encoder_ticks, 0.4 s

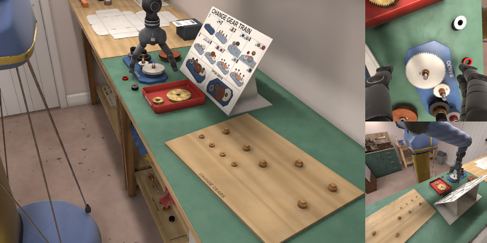R joints 91 5 -112 105 -68 -5 23, 592 146 906, -1 1 -100, -97 24 1, 152, tips 0 -92 177, 15 89 178, -15 90 178. Torso joints 825. Base. Camera 317 -1288 1571, 23 81 -54, 96 -27 1
3082,2108,774,3243,1276,1996,2304,152,0,-92,177,15,89,178,-15,90,178,825,0,0,2048

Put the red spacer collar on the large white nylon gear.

3097,2111,788,3256,1264,2010,2314,126,0,-75,177,15,71,178,-15,71,179,825,0,0,2048
